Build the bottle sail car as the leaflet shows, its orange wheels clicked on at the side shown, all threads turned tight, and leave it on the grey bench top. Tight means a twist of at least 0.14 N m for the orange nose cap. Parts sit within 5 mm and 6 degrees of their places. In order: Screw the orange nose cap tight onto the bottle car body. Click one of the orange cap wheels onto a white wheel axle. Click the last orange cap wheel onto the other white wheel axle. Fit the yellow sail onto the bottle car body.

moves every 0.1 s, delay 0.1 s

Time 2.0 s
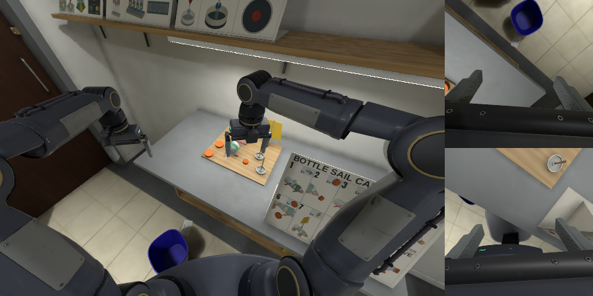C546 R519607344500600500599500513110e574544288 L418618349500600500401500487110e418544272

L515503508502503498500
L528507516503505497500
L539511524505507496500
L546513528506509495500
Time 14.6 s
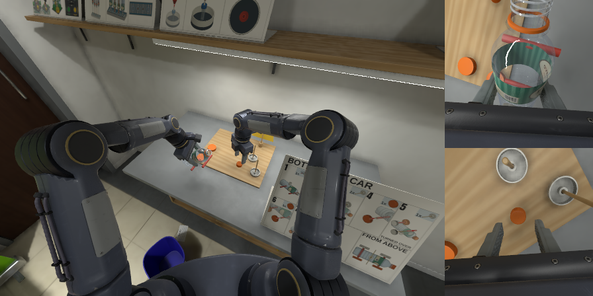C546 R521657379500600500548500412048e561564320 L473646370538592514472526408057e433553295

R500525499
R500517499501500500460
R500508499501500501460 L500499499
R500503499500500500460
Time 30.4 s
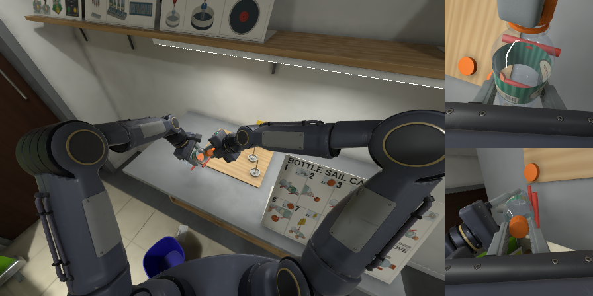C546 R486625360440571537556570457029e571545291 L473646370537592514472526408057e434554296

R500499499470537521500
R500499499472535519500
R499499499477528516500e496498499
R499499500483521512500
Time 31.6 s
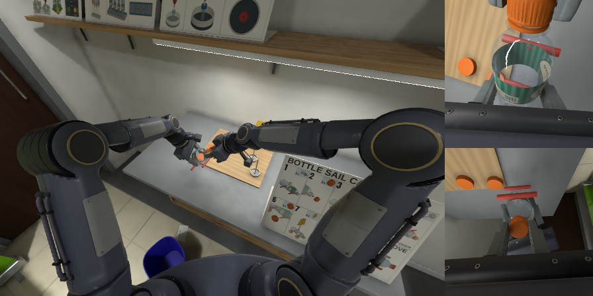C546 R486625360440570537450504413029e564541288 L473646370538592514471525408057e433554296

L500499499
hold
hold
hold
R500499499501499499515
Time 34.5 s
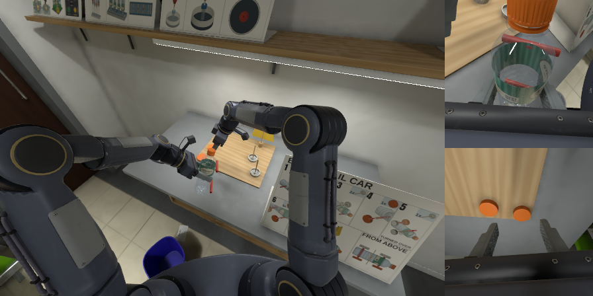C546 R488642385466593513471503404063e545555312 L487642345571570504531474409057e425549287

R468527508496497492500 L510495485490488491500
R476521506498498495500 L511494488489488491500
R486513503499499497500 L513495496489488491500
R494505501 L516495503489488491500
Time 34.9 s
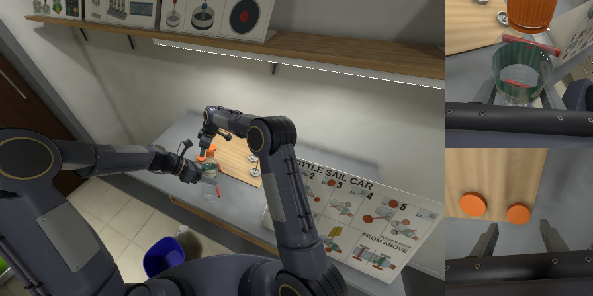C546 R476654389475597507475500403063e529567321 L492640340579561508542455421057e423549284

L517495508490487491500
R500499499500500500500 L517494511490487491500
L517494512489487490500
L516494513490487490500
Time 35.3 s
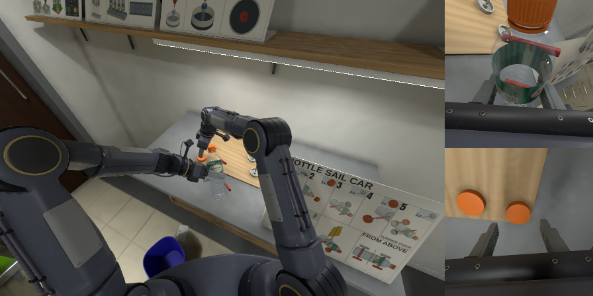C546 R475654389476597507475500403063e527569322 L499638344585551514548438438057e422551287

L516494513490487491500
R501499499 L517494512490488491500
L517494512489488491500
L516494513489487491500
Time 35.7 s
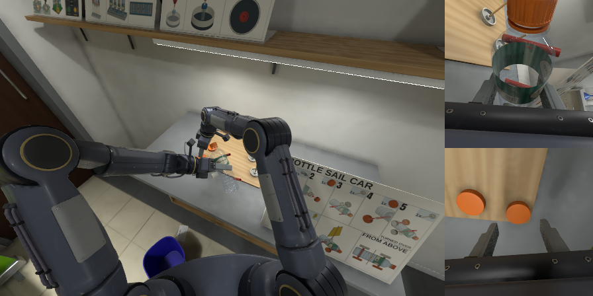C546 R475654389476597507475500403063e526569322 L506636349588542523548423458057e423554291

L516494513490487490500
L515495512490487490500
L515495512490487491500
L515495512490487491500
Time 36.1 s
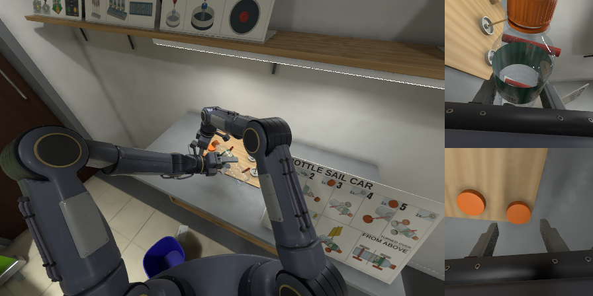C546 R475654389476597507475500403063e527569321 L512634355588534534542411481057e423557296

L515494512490488491500
L515494512490488491500
L515495513489487491500
L515496513489487491500
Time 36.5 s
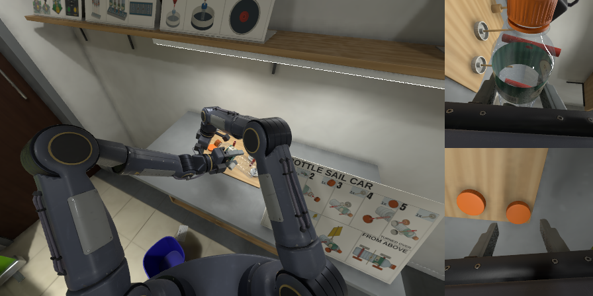C546 R475654389476597507475500403063e527569321 L519631361585528545530405502057e425559299

L514496512490488491500
L512498510491488492500
L509502508492490493500
L505503505495493495500
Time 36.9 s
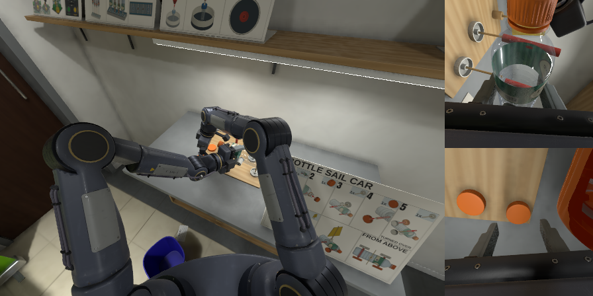C546 R475654389476597507475500403063e526569321 L524631366579525555516403521057e432560302

hold
L501500499
L500499498500500500500
hold
R500501499 L500499499
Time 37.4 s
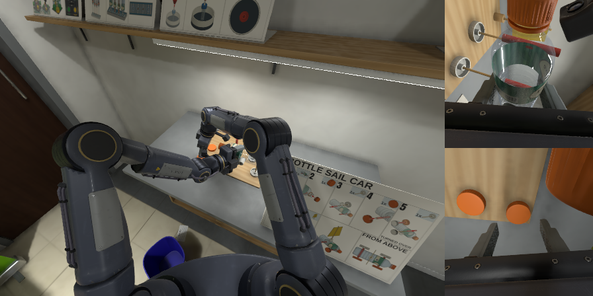C546 R475654389476597507475500403063e526569321 L525632368578524558512404524057e435560303

R499504500 L501501499
R498509500 L501502499
R497516501 L501503498499499500500
R496521501 L501504498
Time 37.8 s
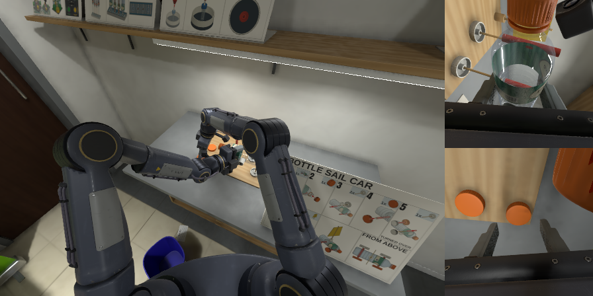C546 R474656389476597506475500403063e526570322 L525632368578524558512404525057e435561304

R495523501 L501506498
R496518501 L501506499
R497511500 L501504499
R499506499500500500460e502507505 L500502499
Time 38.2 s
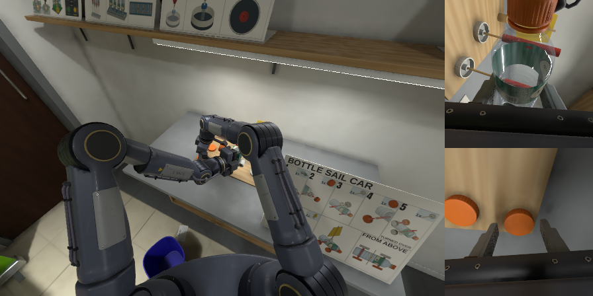C546 R472665390476597506475500403063e524576325 L525635367577525558512404526057e436562305

R499503499500500500460e502505504
R500501500500500500460 L500500499
R500500499500500500460
R500499499500500500490
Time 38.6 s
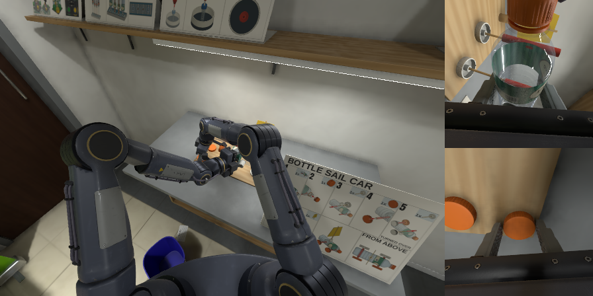C546 R472668390476597506475500403047e524577326 L525636367577525558512404526057e436562305

R500499499500500500490
R500499499500500500490
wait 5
R502495499 L500504499
R506489498 L500510499
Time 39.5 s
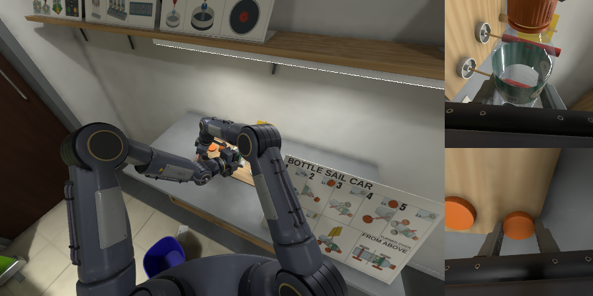C546 R472668390476597506475500403047e524577326 L525636367577525558512404526057e436562305

R515480496 L500519499
R525474494 L501527498
R534470493 L501532499
R539470492 L500532499
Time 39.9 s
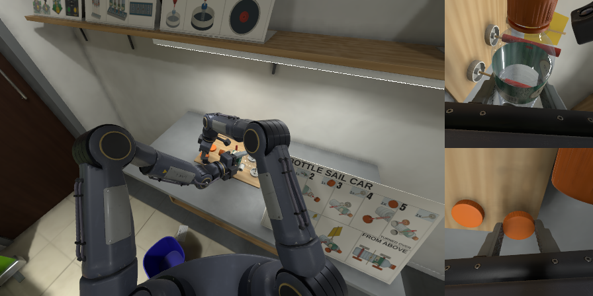C546 R478660389476597506475500403047e529571323 L525644367577525558512404526057e438567309

R541469491 L500526499
R542470490500500500500 L500519499501500499500
R542473488 L500511499
R543478486 L500505499
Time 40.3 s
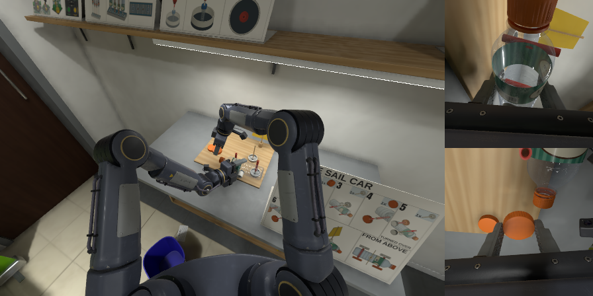C546 R495647386476597507475500403047e541560316 L525655367577524558511404525057e440576316

R544484482
R545489478
R545492477 L500499499500501500500
R546493476
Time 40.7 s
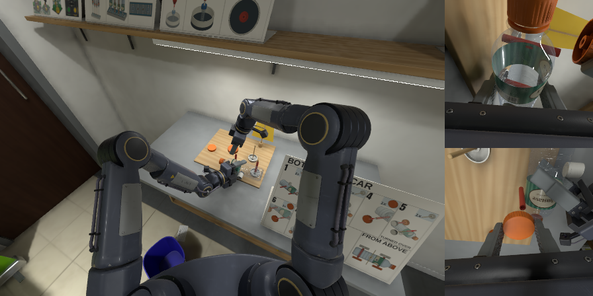C546 R514640379476597507475501403047e553551307 L525657367578524558511404525057e440577316

R544494477
R542496478
R533500482 L499499499
R522503487
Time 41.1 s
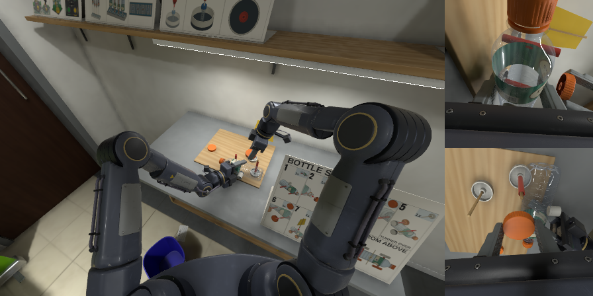C546 R533638370476597507475501403047e563546297 L525657367578524558511404525057e439578317

R511503493
hold
hold
hold
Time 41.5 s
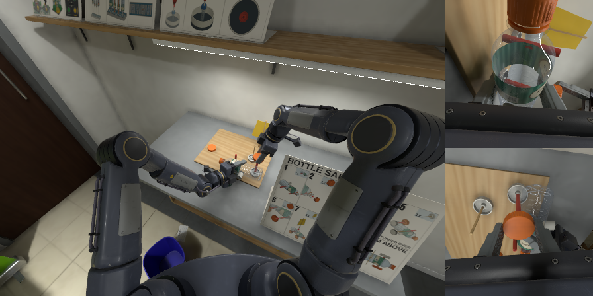C546 R539639367476597506475500403047e566545294 L525657367578524558511404525057e439578316

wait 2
R500501499
R500502499
R500504499
R500505499
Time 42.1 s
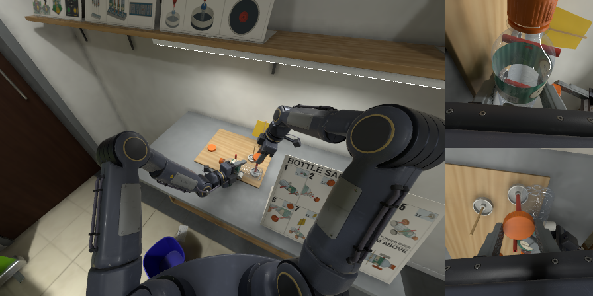C546 R539640367476597506475500403047e566545295 L525657367578524558511404525057e439578317

R500505499
R500505499
R499505499
R500506499
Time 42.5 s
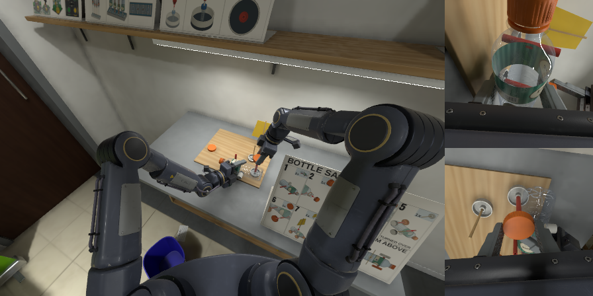C546 R539642367476597506475500403047e566546296 L525657367578524558511404525057e439578317

R500505499
R500505499
R499506499
R500508499
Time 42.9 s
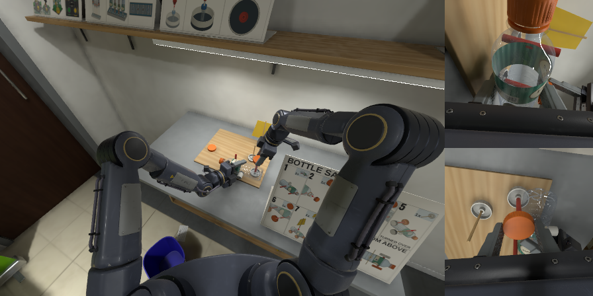C546 R539644367476597507475500403047e566546297 L525657368578524558511404525057e439578317

R500510499
R500512499
R500500499
hold
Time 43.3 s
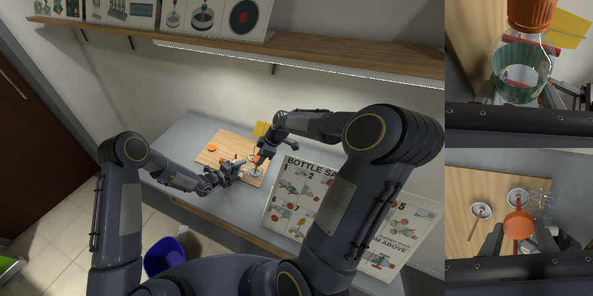C546 R539644367475597507475500403047e566547298 L525657368578524558511404525057e439578317

R500500499
L500498499
hold
hold
R500500498500500500513
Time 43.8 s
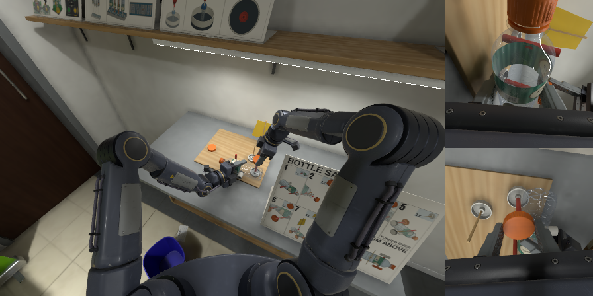C546 R539644367476597506475500403047e566546297 L525657368578524558511404525057e439578317

hold
R500499498500500499500
hold
hold
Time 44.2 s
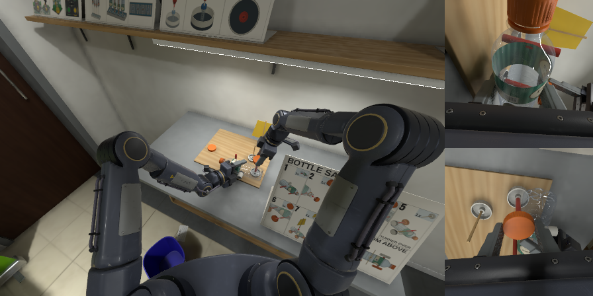C546 R539644367476597507475500403051e566546297 L525657368578524558511404525057e439578317

R499499499
R499497499500500500503
R499491499
R496486502500501500500
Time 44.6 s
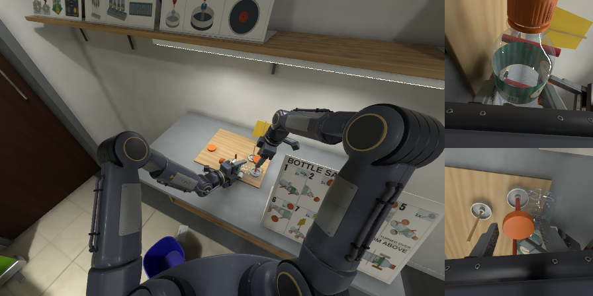C546 R539644367476597506475500403063e566546296 L525657368578524558511404525057e439578317

R488484508501502501500
R477488516501504502500
R466497525501506503500
R458506531501507503500
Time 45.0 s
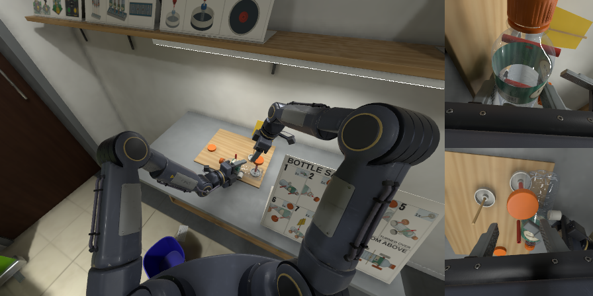C546 R532638372474596508471500404063e564546297 L525657368578524558511404525057e439578317

R455511533502507503500
R455512534502508503500 L500497499
R456513533502508504500 L501492500
R457515532502508504500 L506484502
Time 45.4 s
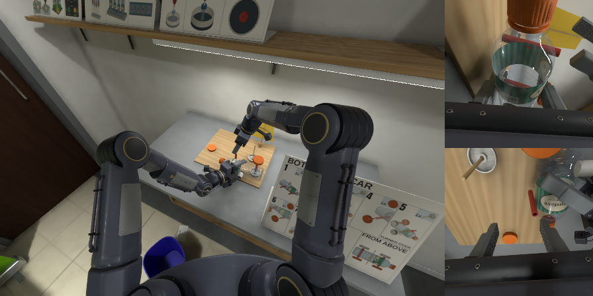C546 R514643386471595513460500408063e553553309 L525656368578524558511404525057e439577316

R458517532502508503500 L514472507
R459518531503508503500 L523464511
R462518529503507503500 L530460516500499500500
R470514523502506503500 L534461517
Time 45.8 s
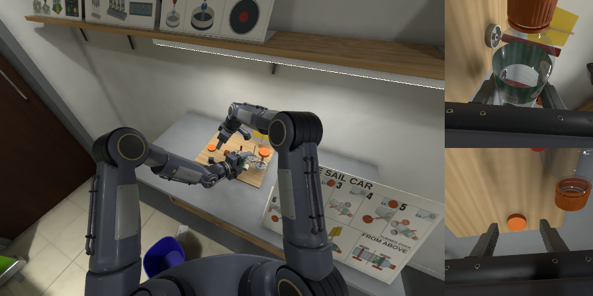C546 R496651400469593518450500413063e541564320 L533644372578524558511404525057e441572313

R483509513 L535465516
R492504506501502501500 L532472514
L523488509
L514499505
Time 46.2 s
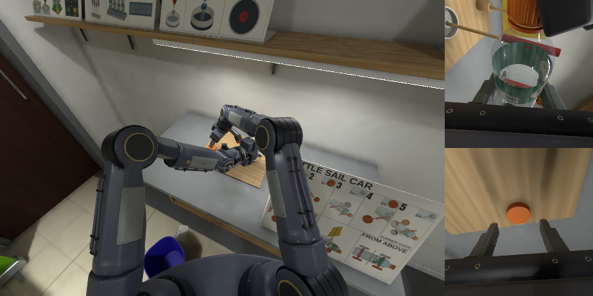C546 R489655405468592521446500416063e534571325 L547631379578524558511404525057e449568310

hold
hold
hold
L500499499
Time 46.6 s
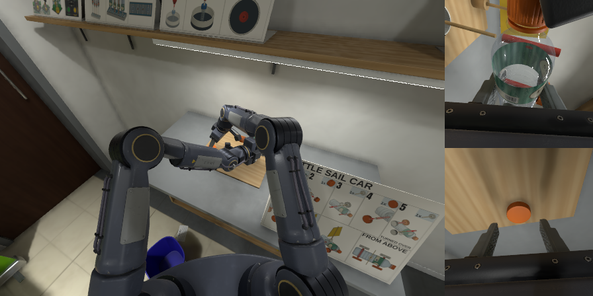C546 R489655405468592521446500416063e534571325 L549632380578524558511404525057e452569311

R500500499
R499502500 L500500499
R497505501 L500501499
R495512502 L500503499500500501500
R493518503 L500504499
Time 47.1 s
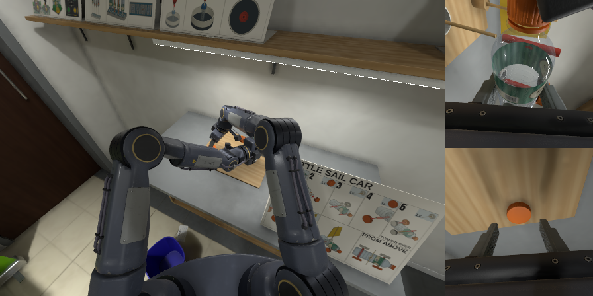C546 R488656406468592521446500416063e534572325 L549632380578524558511404525057e452569311

R492520504 L500505499
R492521504 L500505499
R494515503 L500504499
R497508501501500500460 L500503498
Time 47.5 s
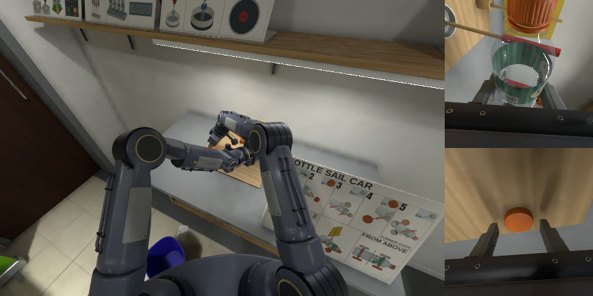C546 R485664408468592521446500416063e531578328 L549635380577525558512404525057e453570312

R498504500501500500460
R499502500500500500460
R499501500 L499500499
R500500499500500500460
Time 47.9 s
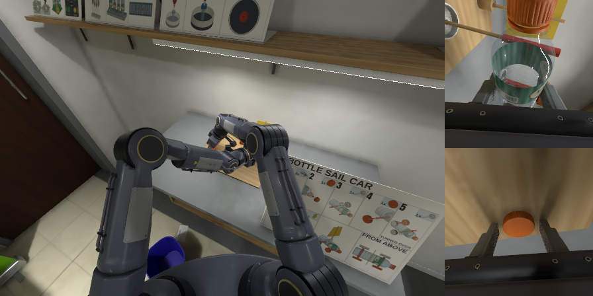C546 R484667408468592521446500416056e530580329 L549636380577525558512404525057e454571312

R500500498500500500490 L500499499
R500500498500500500490
R500500499500500500490
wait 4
R502495498 L499505499
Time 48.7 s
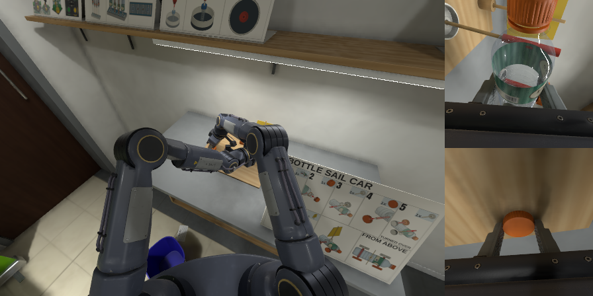C546 R484667409467592521446500416046e530581330 L549636380577525558512404525057e453571312

R507489496500499500500 L499511499
R518479493500498500500 L500522499
R530473489500497500500 L500529499
R539471485500496500500 L500535498
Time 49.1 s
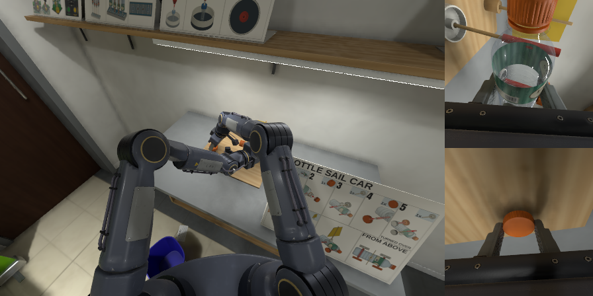C546 R488663407467592520447500415046e533577328 L549641380577525558512404525057e455574314

R543473483500495500500 L499532498
R546473483500495500500e537477485 L499525499500500499500
R547472482500495500500 L500516499
R545473482499495500500 L500507498
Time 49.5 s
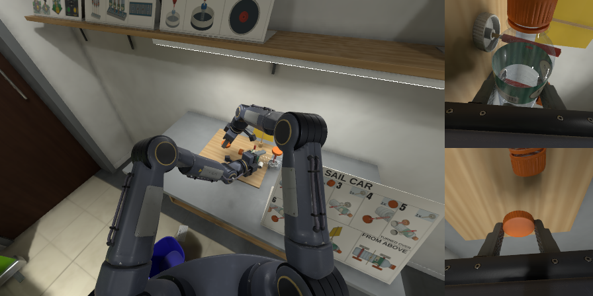C546 R506651401466592519453501412046e547565321 L549655380578524558511404525057e456583319

R545474483499495500500
R547477483500495500500
R545482483500495500500
R537491485499496500500
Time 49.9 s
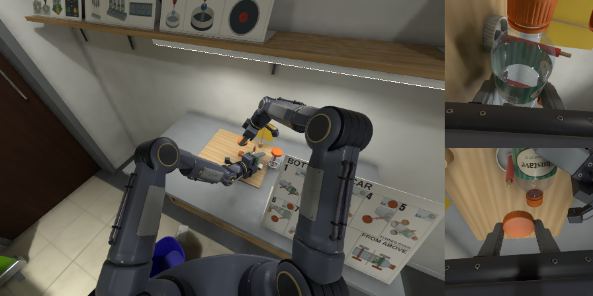C546 R526641394464592516459500409046e560557313 L549657380578524558511404525057e457585320

R528498488499497499500
R515501494
hold
hold
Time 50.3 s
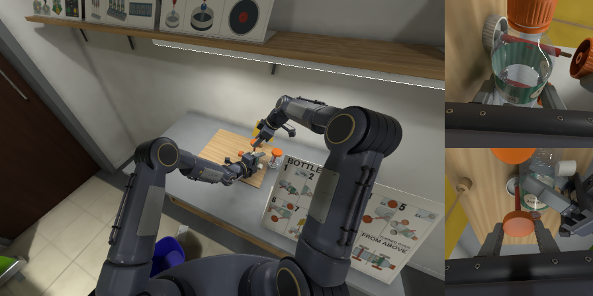C546 R539639390464592514464500407046e566555309 L549657380578524558511404525057e456585320

R499499499
hold
R499500499
R499502499
R499504499
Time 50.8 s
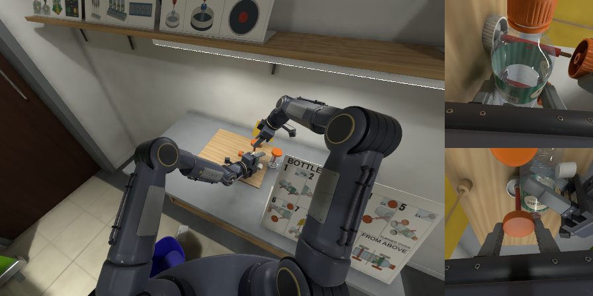C546 R539639390464592514463500407046e566555309 L549657380578524558511404525057e457585320

R499505499
R499505499
R499505499
R499505499
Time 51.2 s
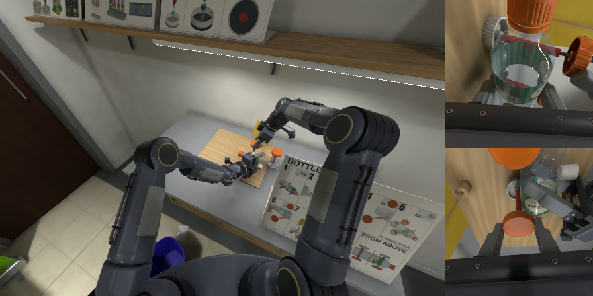C546 R539642390464592514463500407046e567556310 L549657380578524558511404525057e457585320

R500507499
R499505499
R499504498 L499499499
R499506499
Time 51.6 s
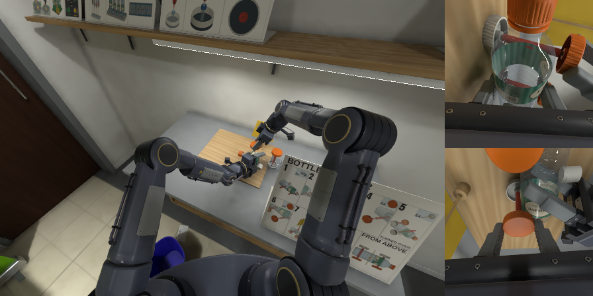C546 R539644390464592514463500407046e567556310 L549657380578524558511404525057e457585320

R500509499
R500511499
R500512499
R500500499
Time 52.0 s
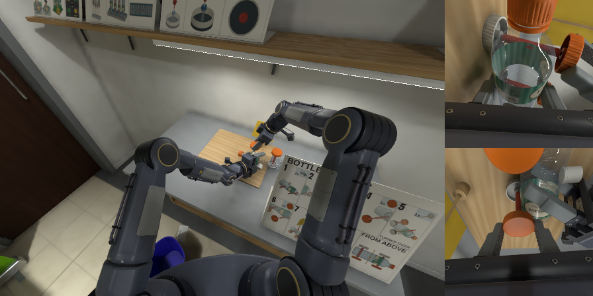C546 R539644391463592514464500407046e567557311 L549657380578524558511404525057e457585321

hold
hold
hold
hold
